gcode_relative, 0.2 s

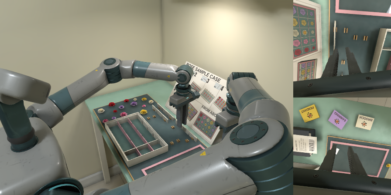R 627 -256 173, 1 0 -100, -99 13 -1, 34. L 697 58 80, -1 0 -100, -100 -8 1, 22. Base. Camera 76 -582 727, 48 73 -49, 82 -57 -5

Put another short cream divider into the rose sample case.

T2 G91 G1 X13.7 Y-1.8 Z-11.6 A0.2 B-0.2 C-7.0 S22.1
